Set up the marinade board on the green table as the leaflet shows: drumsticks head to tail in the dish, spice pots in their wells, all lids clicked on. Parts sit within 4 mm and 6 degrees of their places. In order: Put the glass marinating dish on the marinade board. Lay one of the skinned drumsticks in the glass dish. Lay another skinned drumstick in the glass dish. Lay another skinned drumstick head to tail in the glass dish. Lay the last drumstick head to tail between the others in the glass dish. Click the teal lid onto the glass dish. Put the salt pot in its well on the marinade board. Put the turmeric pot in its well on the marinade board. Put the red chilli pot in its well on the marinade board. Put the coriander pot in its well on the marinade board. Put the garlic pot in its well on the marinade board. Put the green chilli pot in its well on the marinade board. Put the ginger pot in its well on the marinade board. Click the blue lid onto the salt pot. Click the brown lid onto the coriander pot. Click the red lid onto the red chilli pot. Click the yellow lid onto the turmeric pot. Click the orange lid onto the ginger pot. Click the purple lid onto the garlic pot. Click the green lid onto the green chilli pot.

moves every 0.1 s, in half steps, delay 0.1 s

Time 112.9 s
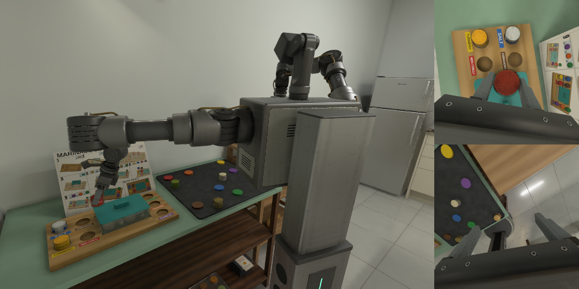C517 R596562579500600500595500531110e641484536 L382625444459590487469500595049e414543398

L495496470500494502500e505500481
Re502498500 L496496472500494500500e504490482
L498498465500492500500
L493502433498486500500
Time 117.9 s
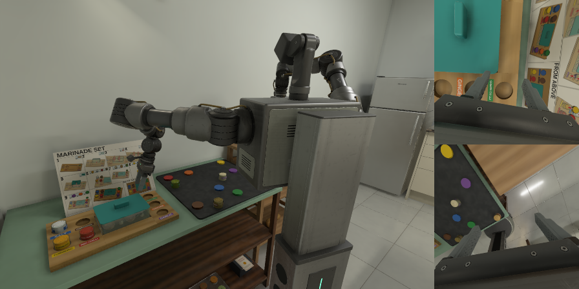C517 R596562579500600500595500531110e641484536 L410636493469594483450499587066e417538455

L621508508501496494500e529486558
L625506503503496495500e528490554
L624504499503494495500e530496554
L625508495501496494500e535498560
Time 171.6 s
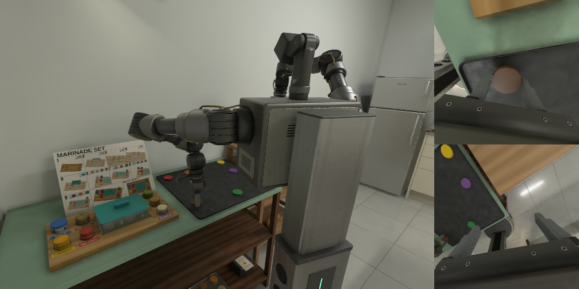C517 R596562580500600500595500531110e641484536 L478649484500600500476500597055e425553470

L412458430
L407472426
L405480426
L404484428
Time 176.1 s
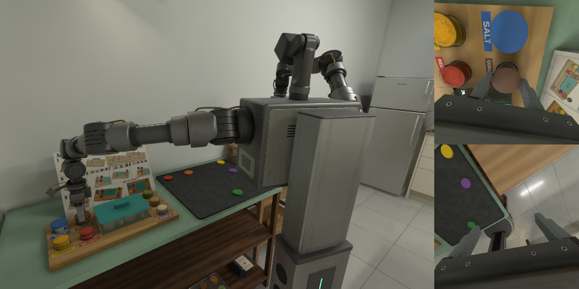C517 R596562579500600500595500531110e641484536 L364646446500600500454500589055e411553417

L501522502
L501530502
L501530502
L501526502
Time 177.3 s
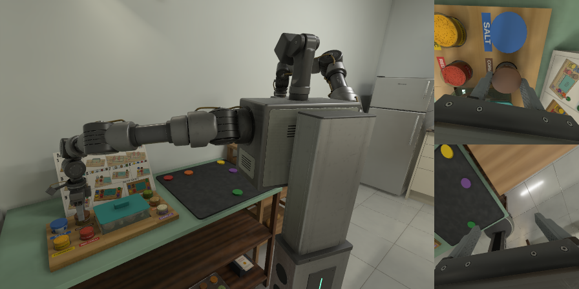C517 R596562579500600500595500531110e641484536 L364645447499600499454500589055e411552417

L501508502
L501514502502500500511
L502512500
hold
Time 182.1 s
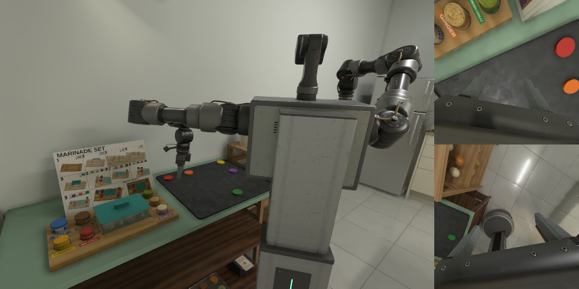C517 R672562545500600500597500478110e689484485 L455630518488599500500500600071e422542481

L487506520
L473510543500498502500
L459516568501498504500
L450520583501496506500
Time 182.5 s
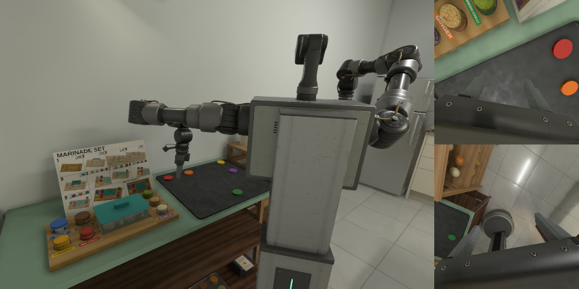C517 R672561545500600500597500478110e689484485 L452631522488599500499500600071e422542482

L444522589500496508500
L441522591500496508500
L443522593500498508500
L443524593503498507500
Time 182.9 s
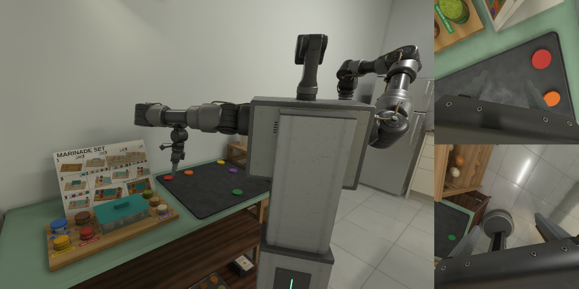C517 R672562546500600500597500478110e689484485 L442636538484599499497501600071e425547491

L446530590503498507500
L448538580503496507500
L464546557501498506500
L480544534
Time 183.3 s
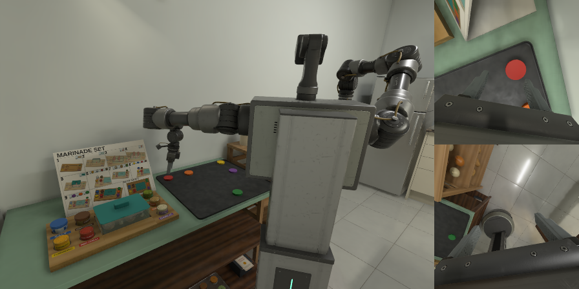C517 R672562545500600500597500478110e689484485 L432641554480598499495500600071e431552502

L493530513
hold
hold
hold
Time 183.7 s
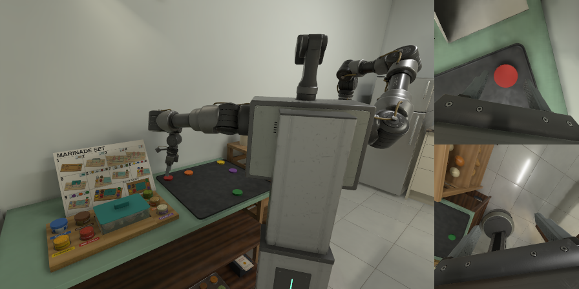C517 R672562546500600500597500478110e689484485 L429648559479598498495500600071e434556506

hold
L500514500
L500528500
L500536500
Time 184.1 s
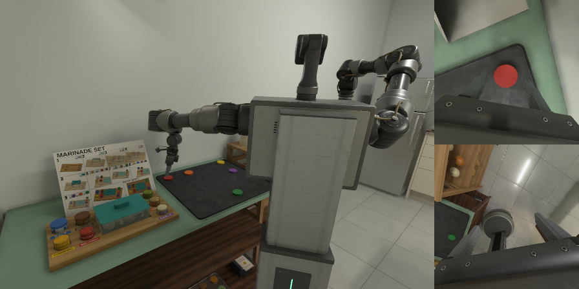C517 R672562545500600500597500478110e689484485 L429648559478598499495500600071e434556506

L500534500
L500528500
L502522499
L500514498
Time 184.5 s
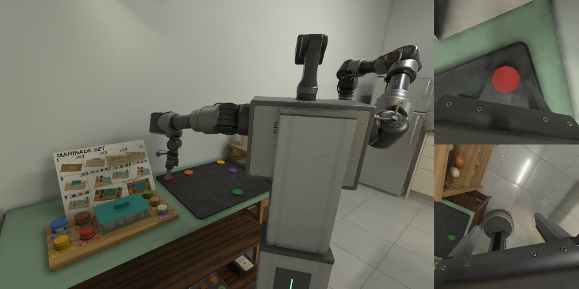C517 R672562545500600500597500478110e689484485 L429655559478598499495500600071e435559507

hold
hold
L500498500500498500473
hold
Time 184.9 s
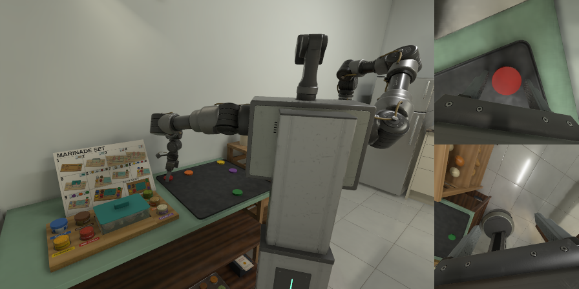C517 R672562545500600500597500478110e689484485 L429656559478598499495500600071e436560507

hold
hold
hold
hold
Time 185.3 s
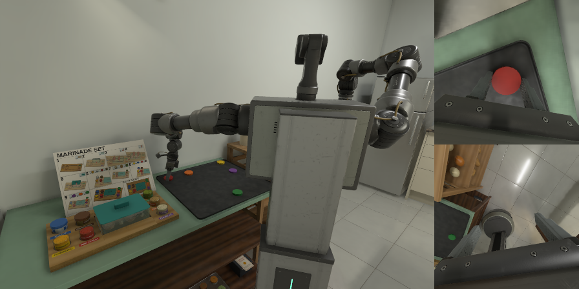C517 R672562545500600500597500478110e689484485 L429656559478598498494500600056e436560507

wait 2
L503478495
L506454485
L513434456500494500500
L520436425500490500500
L528448400500486500500
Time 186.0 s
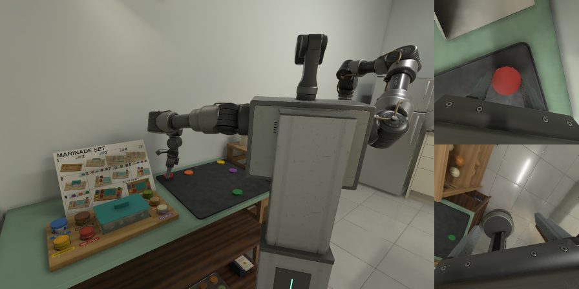C517 R672562546500600500597500478110e689484485 L430651557478598499494500600056e433556504

L529464388498486500500
L524476382498484500500
L512480380499484498500
L498482380499482498500
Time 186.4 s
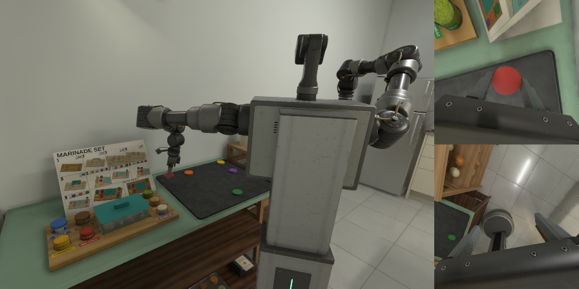C517 R672562545500600500597500478110e689484485 L435642539478597497485499599056e425548490

L484482379499480498500
L471484382498480500500e478448411
L460482382498480500500e483446399
L453482386500480500500
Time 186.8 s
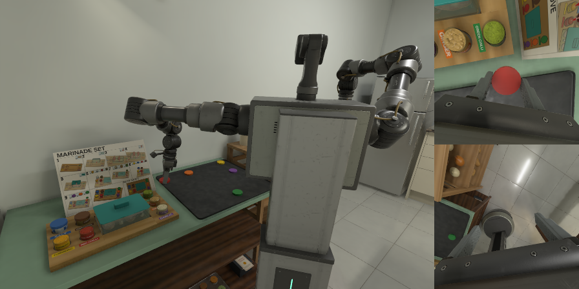C517 R672562545500600500597500478110e689484485 L433638513479598494472500596056e420538475

L448480389500480500500
L445482392500482500500
L443480394500482498500
L439480395500482500500e515452403
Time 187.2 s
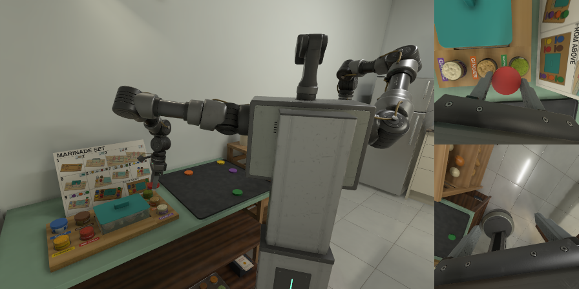C517 R672562545500600500597500478110e689484485 L424634492480598492460500592056e419527456

L436480398500482500500e519462404
L433482400500482500500
L431482399500480500500
L433482400500480500500
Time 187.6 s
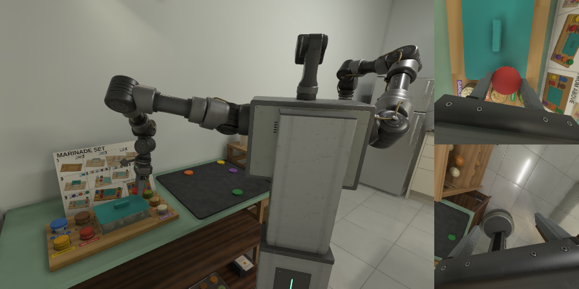C517 R672562545500600500597500478110e689484485 L413631475481598489450500587056e423519438

L433480400500482500500
L433480400500482500500e525486438
L433480400500482500500
L433482400500480500500
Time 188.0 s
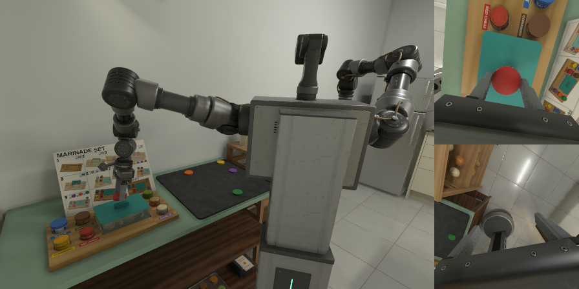C517 R672562545500600500597500478110e689484485 L399627453483598487439500579056e428514425

L433484402500482500500
L433488402500482502500
L434496404498482501500
L456536434
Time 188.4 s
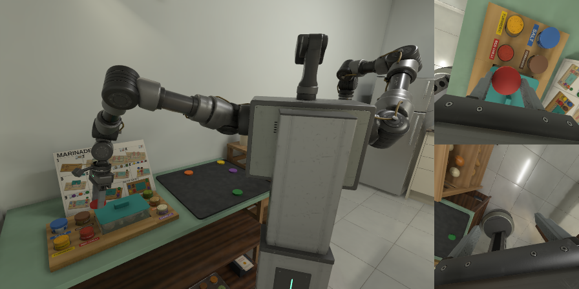C517 R672562545500600500597500478110e689484485 L386624434485598485429500571056e431513417

L475574465500494500500
L494590492
L498572501
L501540502
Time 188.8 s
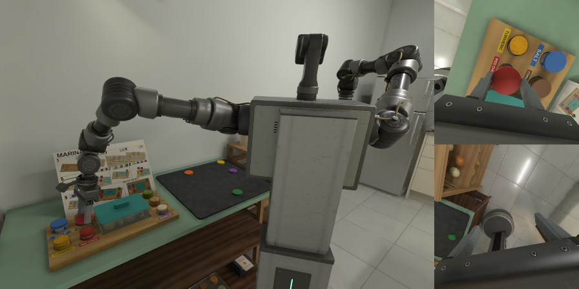C517 R672562545500600500597500478110e689484485 L380635425486598484425500567056e429523417

L502514500
hold
hold
hold
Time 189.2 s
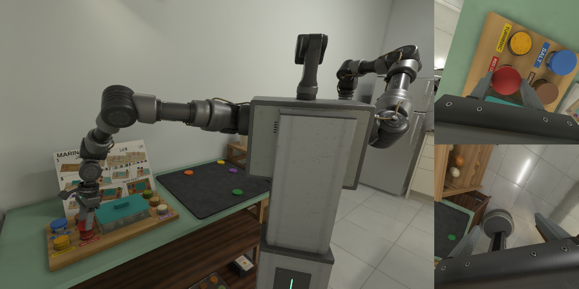C517 R672562545500600500597500478110e689484485 L380640425486598484426500567056e428527417

L500510502
L500520502498500500500
L500522502498506500500
L500518500498512500500
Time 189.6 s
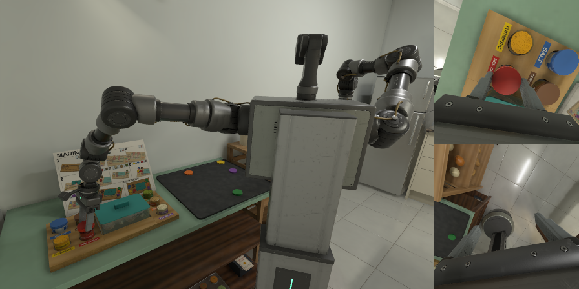C517 R672562545500600500597500478110e689484485 L380642425486598484426500567056e427528418

L500512498500520502500
L500510500500522500500
L500508500502524500500e505504489
L500508500500522500500e505506489
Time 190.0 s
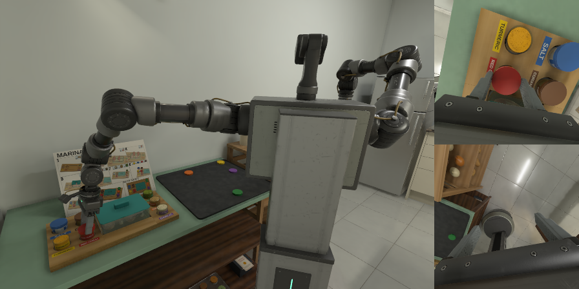C517 R672562545500600500597500478110e689484485 L380645425484597485433501575056e427529418

L500506500500516500500e504502491
hold
hold
hold
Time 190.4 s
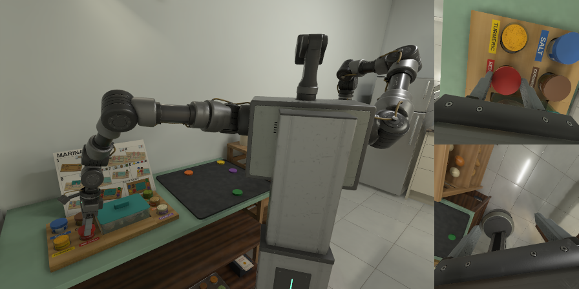C517 R672561545500600500597500478110e689484485 L380646425483598487442501581056e428530417

hold
L500506500
L498514500
L498520500
L498526500
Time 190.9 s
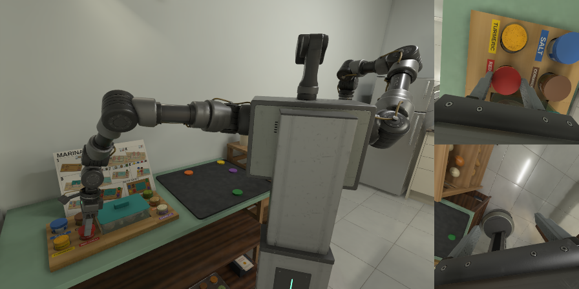C517 R673562545500600500597500478110e689484485 L380646426482598487442500581056e427530417

L496528499
L498524500500500498500
L500506500
L500490502
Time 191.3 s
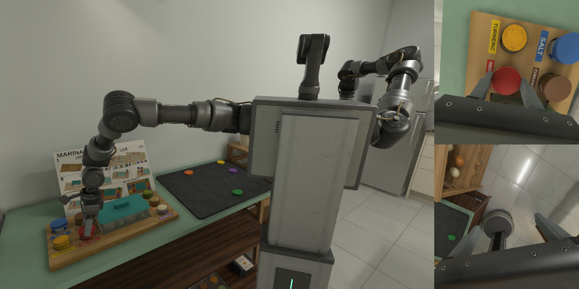C517 R674562545500600500597500478110e689484485 L380646425481597486442500581056e427531417

L500488502
L502490500
L504500499
L502508499
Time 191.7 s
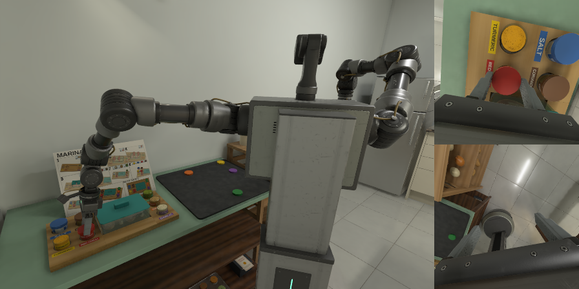C517 R672561545500600500597500478110e689484485 L380645425483598487442501581056e428529417

L498512500
hold
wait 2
L500504500500500500510
hold
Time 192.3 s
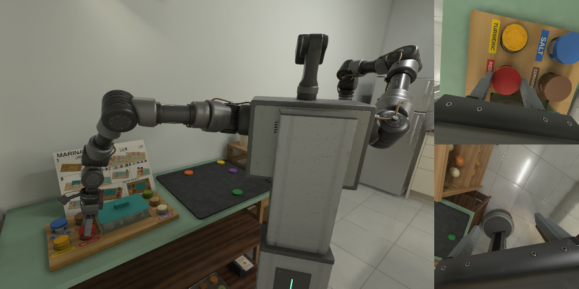C517 R673562545500600500597500478110e689484485 L380646425482598487442500581056e427530417

hold
L498500500
L500494500
L500468500
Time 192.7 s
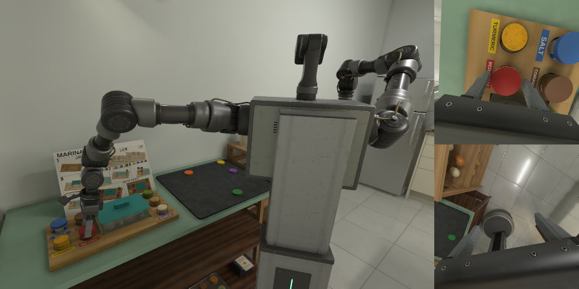C517 R672562545500600500597500478110e689484485 L380647426482598487442501581066e427530417

L505444505
L522432530502496499500
L543442562503490495500
L560462586506486493500
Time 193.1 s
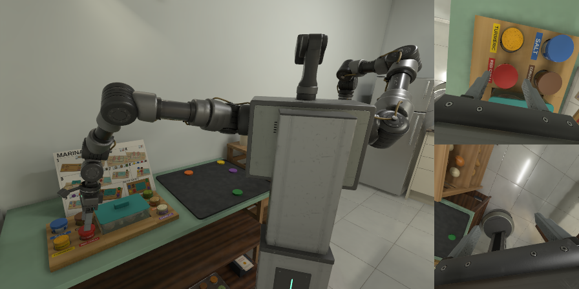C517 R672561545500600500597500478110e689484485 L380640426482597487442501581066e429523417

L567486600506486491505
L570502605506486491500
L570506605506486491500e484514531
L572508603508486492500
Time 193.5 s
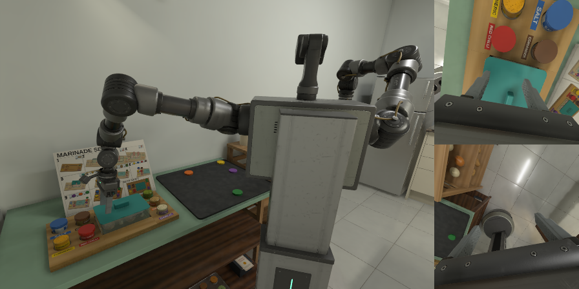C517 R673562545500600500597500478110e689484485 L391634443487599489435500576066e428519421

L572508605508484492500
L572508603508484492500
L570508603506486493500
L572508605508486494500
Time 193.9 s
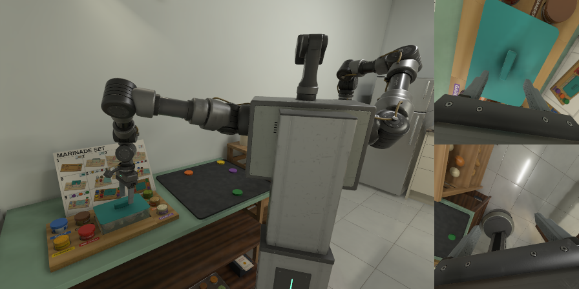C517 R672562545500600500597500478110e689484485 L406635465494600493427500568071e424522429

L569508607508486494500e481532555
L570508605508484494500e482536557
L570508603508486494500
L572508605508486494500
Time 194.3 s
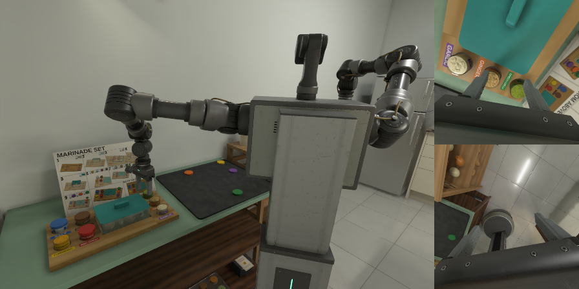C517 R672562545500600500597500478110e689484485 L419637485498600498421500561071e421528440

L572508605510486494500
L570508605510484494500
L570506605510486494500
L570506605510486494500
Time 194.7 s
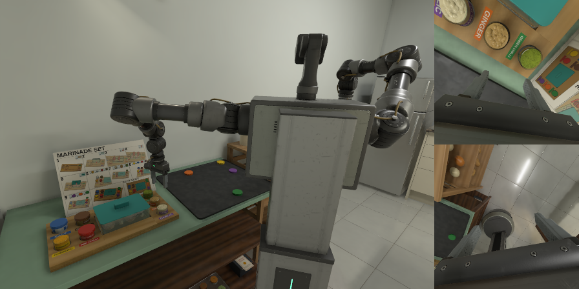C517 R672562546500600500597500478110e689484485 L433638505502600503415500552071e419534454

L570506605510486494500
L570508605509484496500
L568506605509486496500
L568508605509486496500
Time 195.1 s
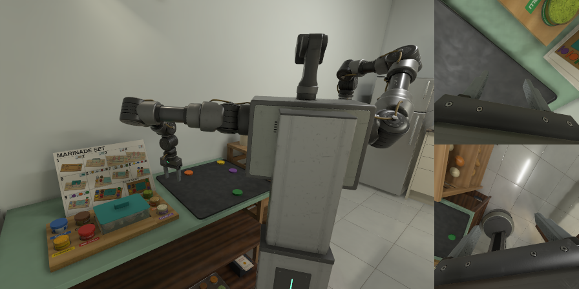C517 R672562545500600500597500478110e689484485 L446640525505599509410500544071e420540471

L568506603509486496500
L570506605509484496500
L569506607511484496500
L570506605511486496500e542522590
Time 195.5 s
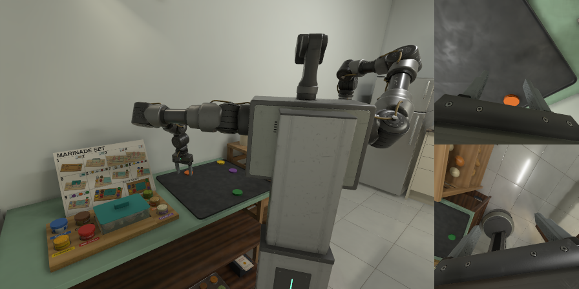C517 R672562545500600500597500478110e689484485 L459641546506599516406500535071e425546489

L570506605511486496500
L567504606511486498500
L568508605509484498500
L568508603511486498500
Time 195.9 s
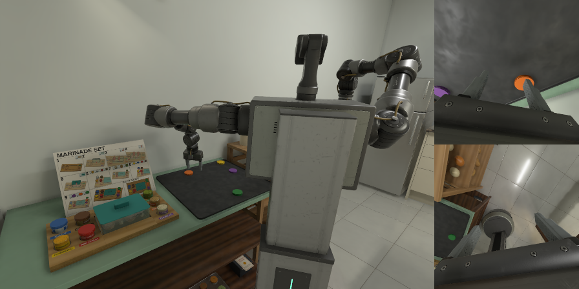C517 R672562545500600500597500478110e689484485 L472642566506597523403500525071e433550506

L568506605511486498500
L568506605511486498500
L568504605511484498500e576516571
L568506605511484498500e584514571
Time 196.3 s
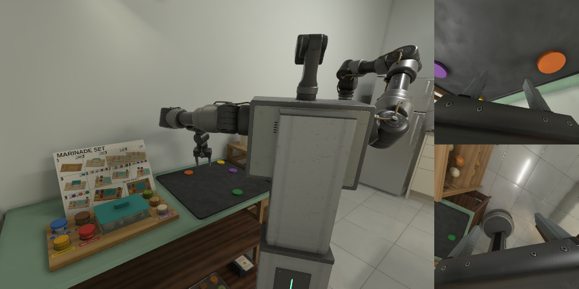C517 R672562545500600500597500478110e689484485 L485644586505596529401500516071e446555521

L567504606513484499500
L568506605510486500500
L566506604510486500500
L566506604510486500500
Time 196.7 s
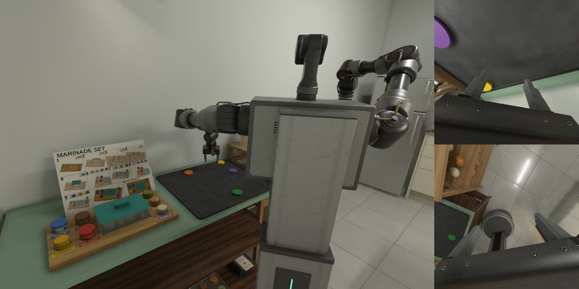C517 R672562545500600500597500478110e689484485 L498645607503593536400501506071e463558535

L564508602512486501500
L554506583510488502500
L540506563508490502500
L520502536
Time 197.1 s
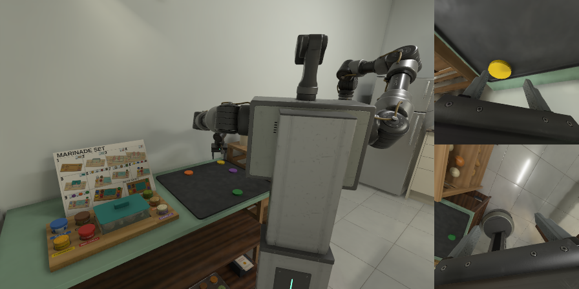C517 R672562546500600500597500478110e689484485 L510646625499591541400501497071e485562544

hold
hold
L498500500
hold
